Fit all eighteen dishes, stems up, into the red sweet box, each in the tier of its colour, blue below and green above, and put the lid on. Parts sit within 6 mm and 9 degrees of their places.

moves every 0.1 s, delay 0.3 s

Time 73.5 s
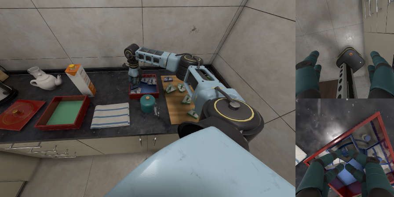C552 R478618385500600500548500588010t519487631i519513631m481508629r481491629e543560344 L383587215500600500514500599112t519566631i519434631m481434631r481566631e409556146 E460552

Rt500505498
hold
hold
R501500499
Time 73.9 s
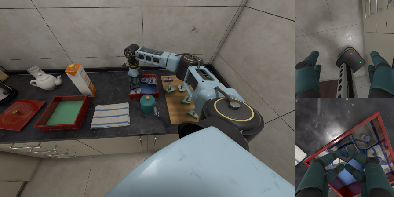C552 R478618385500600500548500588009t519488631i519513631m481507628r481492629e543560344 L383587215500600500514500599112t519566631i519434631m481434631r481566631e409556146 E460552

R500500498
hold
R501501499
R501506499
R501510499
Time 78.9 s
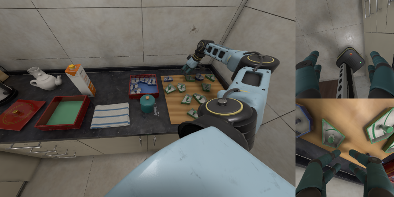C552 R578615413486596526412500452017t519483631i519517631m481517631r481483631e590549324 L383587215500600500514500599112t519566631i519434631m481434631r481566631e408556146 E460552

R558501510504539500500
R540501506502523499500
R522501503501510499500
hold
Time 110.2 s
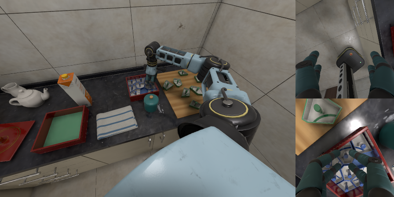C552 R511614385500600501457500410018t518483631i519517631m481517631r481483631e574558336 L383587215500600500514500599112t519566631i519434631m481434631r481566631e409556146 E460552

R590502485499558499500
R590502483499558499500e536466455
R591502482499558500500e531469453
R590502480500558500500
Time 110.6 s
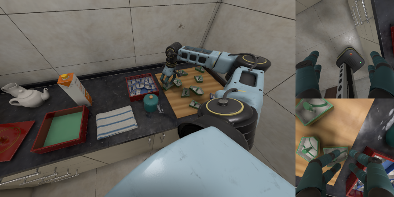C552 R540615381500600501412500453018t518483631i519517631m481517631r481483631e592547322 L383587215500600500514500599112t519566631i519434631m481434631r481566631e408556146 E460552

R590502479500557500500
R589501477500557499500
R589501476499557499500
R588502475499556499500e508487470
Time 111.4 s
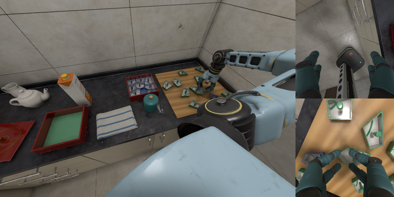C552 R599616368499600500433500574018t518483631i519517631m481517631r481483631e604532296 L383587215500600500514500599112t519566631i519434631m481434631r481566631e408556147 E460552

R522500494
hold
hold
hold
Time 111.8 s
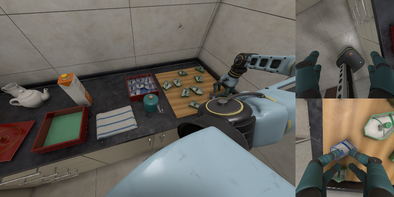C552 R619617362500600500463500593018t518483631i519517631m481517631r481483631e605532293 L383587215500600500514500599112t519566631i519434631m481434631r481566631e408556147 E460552

R499499499500500500500
R500500499t500498500i500503500m500503500r500497500
R500506499
R500513499t500498500m500502500
R499518499
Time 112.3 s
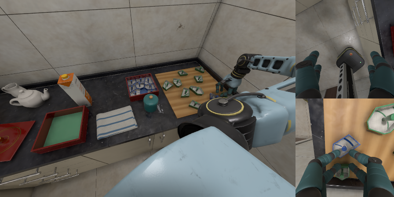C552 R620617361500600500464500593018t518483631i519517631m481517631r481483631e605532293 L383587215500600500514500599112t519566631i519434631m481434631r481566631e408556147 E460552

R499517499
R499512499
hold
hold
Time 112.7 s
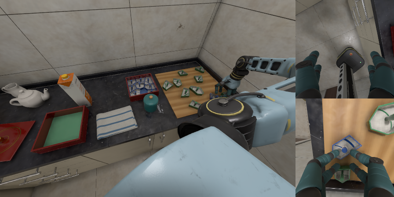C552 R620622361500600500464500593023t518481631i519520631m481519631r481480631e605533295 L383587215500600500514500599112t519566631i519434631m481434631r481566631e408556147 E460552

hold
hold
hold
R499499500
hold
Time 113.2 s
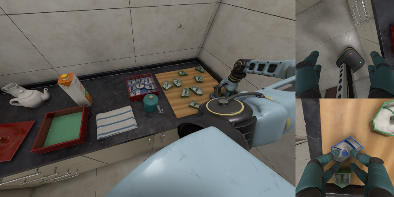C552 R619624361500600500464500593023t518481631i519520631m481519631r481480631e605533295 L383587215500600500514500599112t519566631i519434631m481434631r481566631e408556147 E460552

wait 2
Rt500505500i500495500m500495500r500505500
hold
Rt500505500i500495500m500495500r500505500
Rt500502500i500498500m500498500
Rt500504498i500495498m500494498r500506498
Rt500508497i500489496m500489496r500512496
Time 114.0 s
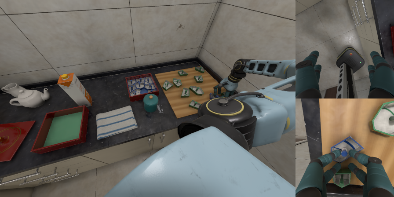C552 R619624361500600500464500593014t518485631i519515631m481515631r481485631e605533295 L383587215500600500514500599112t519566631i519434631m481434631r481566631e408556147 E460552

Rt500511495i500484493m500484493r500516493
Rt500510496
R499497500i500485494r500508496
R499486500t500509497m500492497
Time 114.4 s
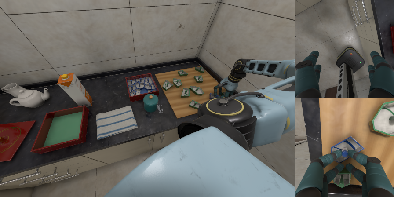C552 R619624361500600500464500593009t518488630i519513630m481506628r481494628e605533295 L383587215500600500514500599112t519566631i519434631m481434631r481566631e408556147 E460552

R497473500500499500500i500486494m500493497r500507497
R482460501500495500500e499486489
R463455504500490500500t500508497i500487495m500494497r500506497e498485488
R443459508500481500500t500507497i500488495r500505497e498488493
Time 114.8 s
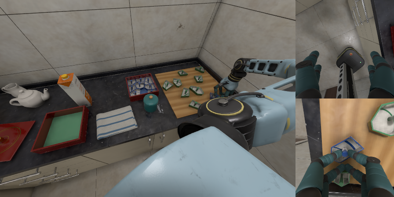C552 R619620361500600500464500593008t518488630i519513630m481506628r481494628e605532294 L383587215500600500514500599112t519566631i519434631m481434631r481566631e408556146 E460552

R430466510500473500500i500489496m500496498r500504498e497492502
R423473512499466500500t500506498e497497510
R419476512499464501500e496502517
R418477512499463501500i500489496e495506523
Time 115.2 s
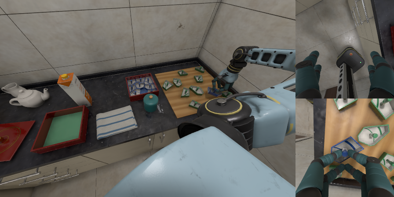C552 R604607364501600500448500585009t518488630i519513630m481506628r481494628e604527291 L383587215500600500514500599112t519566631i519434631m481434631r481566631e408556147 E460552

R418478511500463501500i500490496m500497499r500504499e494510528
R417478510500462501500e492515534
R417477510500462501500t500506498r500503499
R417477510500463501500i500491497m500498499
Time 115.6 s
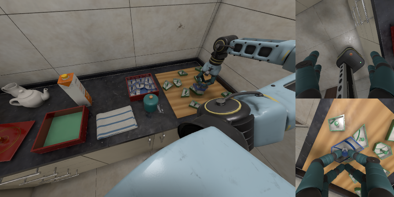C552 R577599368501600500418501557009t518488631i519513631m481506628r481493628e602528298 L383587215500600500514500599112t519566631i519434631m481434631r481566631e408556147 E460552

R417477509500463501500t500505498i500492497r500502499
R418477508500463501500
R418478507500463502500i500492497m500498499r500501499
R417479507500463502500
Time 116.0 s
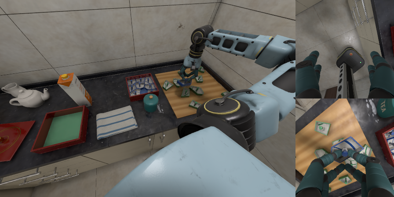C552 R550591371501600500402501517009t518488631i519513631m481507629r481494629e598536312 L383587215500600500514500599112t519566631i519434631m481434631r481566631e408556147 E460552

R417482507500464501500e432547555
R415487506500464501500r500502499e427530547
R416495504500463500500i500491496r500503499e429511537
R423512502501463500500m500497499e440501526
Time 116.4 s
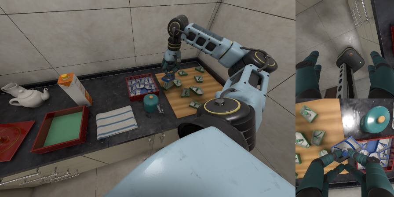C552 R523584374500600500403500475009t518488631i519513631m481507629r481493629e581553331 L383587215500600500514500599112t519566631i519434631m481434631r481566631e408556146 E460552

R435532501501463500500
R453553500501466501500
R469565499500470501500t500506498
R483561499500478501500
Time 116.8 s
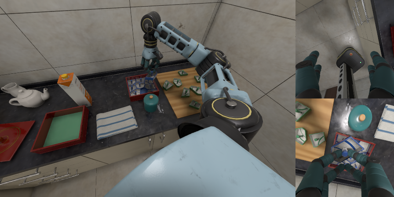C552 R497586375501600500422501438009t518488631i519513630m481507629r481493629e561556342 L383587215500600500514500599112t519566631i519434631m481434631r481566631e409556146 E460552

R491549499500486501500
R496530499
hold
hold
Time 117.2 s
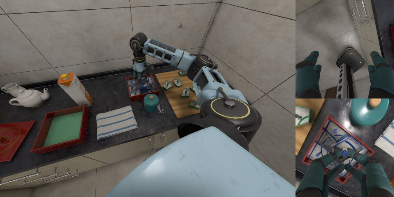C552 R488606375501600499443500418009t518488631i519513630m481506629r481493629e555562342 L383587215500600500514500599112t519566631i519434631m481434631r481566631e408556146 E460552

hold
hold
hold
hold
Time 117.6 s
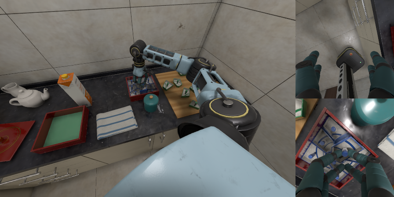C552 R488610375500600500444500417009t518488631i519513630m481506629r481493629e556563342 L383587215500600500514500599112t519566631i519434631m481434631r481566631e408556146 E460552

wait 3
R503501499501498501500
R503505499502497501500
R503513498
R502521499
R502526499500499500500
R501527500
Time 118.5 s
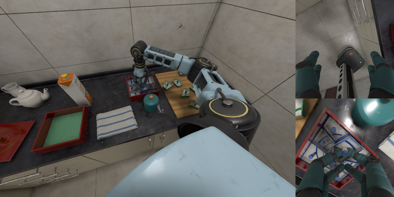C552 R488611375499600501447501416009t518488631i519513630m481506629r481493629e557564341 L383587215500600500514500599112t519566631i519434631m481434631r481566631e408556146 E460552

R501523499
R501517498
R501511498
R501507498
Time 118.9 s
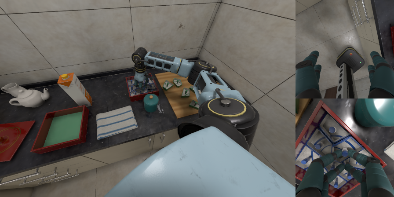C552 R488620375500600501447501415009t518488631i519513630m481506629r481493629e557566341 L383587215500600500514500599112t519566631i519434631m481434631r481566631e408556146 E460552

hold
hold
hold
hold
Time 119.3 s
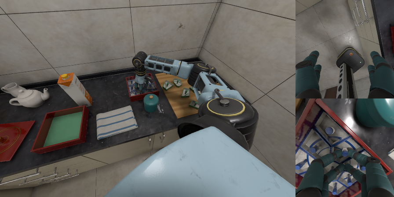C552 R488623375500600501447501415009t518488631i519513630m481506629r481493629e557567340 L383587215500600500514500599112t519566631i519434631m481434631r481566631e408556146 E460552

Rt500502499i500496498m500499499r500501499
Rt500500499i500499500m500501500r500501500
Rt500498500i500502500m500502500r500498500
Rt500497500i500503500m500503500r500496500
hold
Rm500504500r500496500
R500493499t500499500m500505501r500495501
R500480499m500505502r500495502
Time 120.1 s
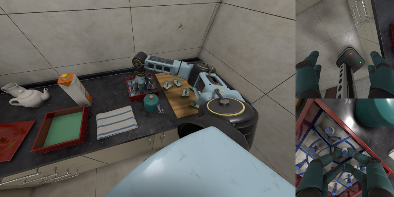C552 R488623375499600501447501415015t518485631i519516631m481509629r481490629e557567340 L383587215500600500514500599112t519566631i519434631m481434631r481566631e408556146 E460552

R489471491501494500500m500505502r500496502
R469470476503482499500t500499500
R449478461506467498500r500498501
R437487450509453497500
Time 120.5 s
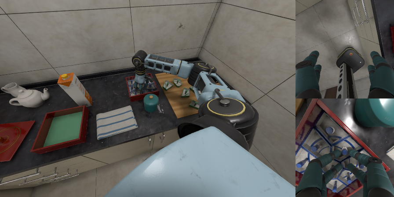C552 R488618374499600501448501414017t518484631i519517631m481514630r481485630e557566341 L383587215500600500514500599112t519566631i519434631m481434631r481566631e408556146 E460552

R433493445510444498500
R435496443511440500500
R437497443511439503500
R439498444511438505500
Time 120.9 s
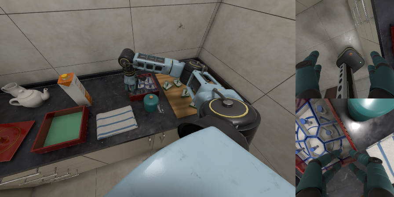C552 R469613360500600510492510401017t518483631i519517631m481516631r481483631e544567343 L383587215500600500514500599112t519566631i519434631m481434631r481566631e409556146 E460552

R441498446510438507500
R442498448509438508500
R444498450507438510500
R445498451505438512500
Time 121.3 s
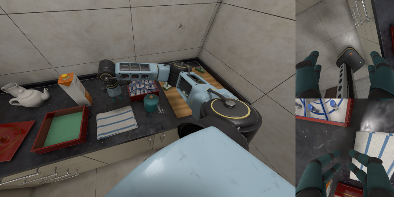C552 R448612342486597518557523421017t518483631i519517631m481516631r481483631e531567342 L383587215500600500514500599112t519566631i519434631m481434631r481566631e409556147 E460552

R446498454503439513500
R446498457501440513500
R450498463499450511500
R458498470499465508500
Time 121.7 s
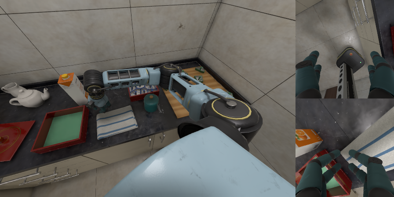C552 R428612325466594508591535479018t518483631i519517631m481516631r481483631e521568339 L383587215500600500514500599112t519566631i519434631m481434631r481566631e409556147 E460552

R471498480499481506500
R485499489499492503500
hold
hold
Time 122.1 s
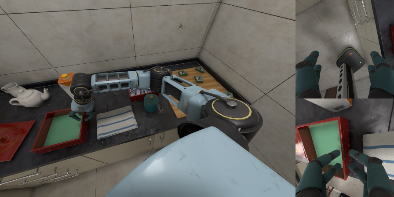C552 R413611314458590490588543522018t518483631i519517631m481516631r481483631e511569335 L383587215500600500514500599112t519566631i519434631m481434631r481566631e409556147 E460552

hold
hold
hold
hold
R501505503t500497500i500503500m500504500r500497500
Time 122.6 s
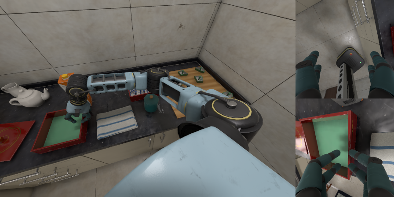C552 R412611313458590488587544524018t518483631i519517631m481516631r481483631e510569334 L383587215500600500514500599112t519566631i519434631m481434631r481566631e409556147 E460552

R500512505
R500523505r500497500
R500530502
R501529500
R501522499
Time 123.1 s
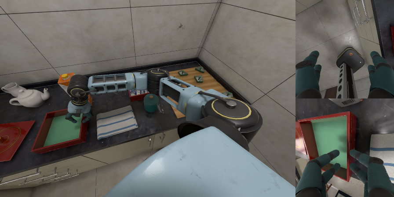C552 R411614314458590488587544524023t518480631i519519631m481520631r481481631e510570334 L383587215500600500514500599112t519566631i519434631m481434631r481566631e409556147 E460552

R502513500
R501506500
hold
hold
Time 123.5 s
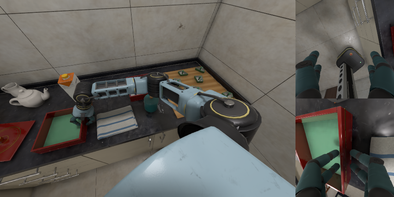C552 R411622314458590488587544524023t518480631i519520631m481520631r481480631e510573333 L383587215500600500514500599112t519566631i519434631m481434631r481566631e409556147 E460552

hold
R502491500
R502483500
R501472499
R501470497
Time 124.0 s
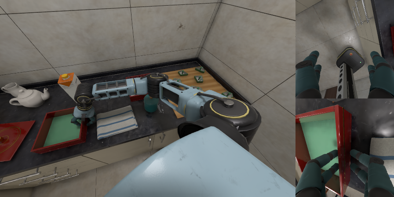C552 R411624314458590488587544524023t518480631i519520631m481520631r481480631e510574333 L383587215500600500514500599112t519566631i519434631m481434631r481566631e409556147 E460552

R501489497
R501513498
R501528499
R501526500
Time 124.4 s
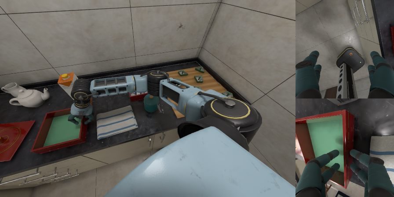C552 R411615313457590488587544524023t518480631i519520631m481520631r481480631e510570334 L383587215500600500514500599112t519566631i519434631m481434631r481566631e409556147 E460552

R502516499
R502507500
hold
hold
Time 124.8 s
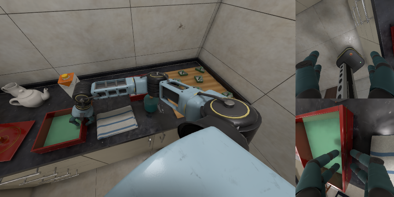C552 R411623313458590488587544524023t518480631i519520631m481520631r481480631e510574332 L383587215500600500514500599112t519566631i519434631m481434631r481566631e409556147 E460552

hold
Rt500504501i500496501m500496501r500505500
hold
Rt500505500i500496500m500495500r500505500
Rt500506500i500494500m500494500r500505500
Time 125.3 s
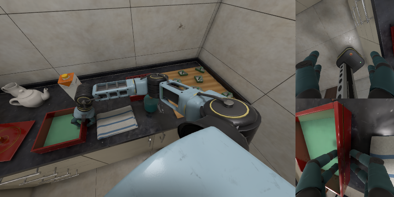C552 R411624313458590488587544524023t518480631i519520631m481520631r481480631e510574332 L383587215500600500514500599112t519566631i519434631m481434631r481566631e409556147 E460552

Rt500506500i500494500m500494500r500505500
Rt500505500i500495500m500494500r500505500
Rt500506500i500494500m500494500r500505500
Rt500501500i500499500m500499500r500503500
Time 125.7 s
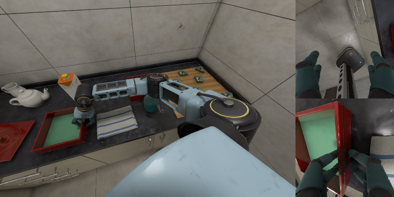C552 R411624313458590488587544524011t518487631i519514631m481514631r481486631e510574332 L383587215500600500514500599112t519566631i519434631m481434631r481566631e409556147 E460552

Rt500511494i500483492m500483492r500516492
Rt500522487i500469480m500469480r500530481
Rt500528481i500460469m500460469r500539470
Rt500527482i500462470
Ri500463472m500463472
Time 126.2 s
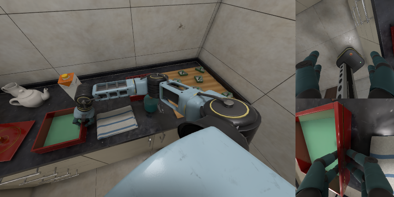C552 R411624313458590488587544524004t518490631i519510631m481510631r481490631e510574332 L383587215500600500514500599112t519566631i519434631m481434631r481566631e409556147 E460552

hold
R501497500500500502500
R501492500499500504500
R502485500498500507500
R502476500
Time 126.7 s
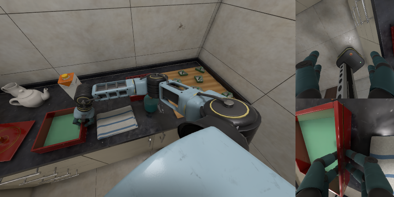C552 R411624313458590488587543524001t518491631i519509630m481509630r481491631e510574332 L383587215500600500514500599112t519566631i519434631m481434631r481566631e409556146 E460552

R505469500
R517461502
R532459504
R548461507
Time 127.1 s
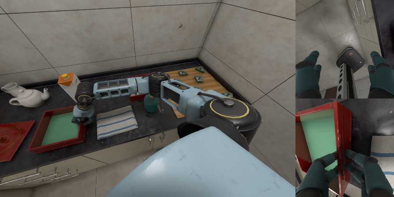C552 R412618313454588487585547523002t518491631i519509630m481509630r481491631e512573334 L383587215500600500514500599112t519566631i519434631m481434631r481566631e409556146 E460552

R558465509
R563468510
R564469511
R564470512e562484509
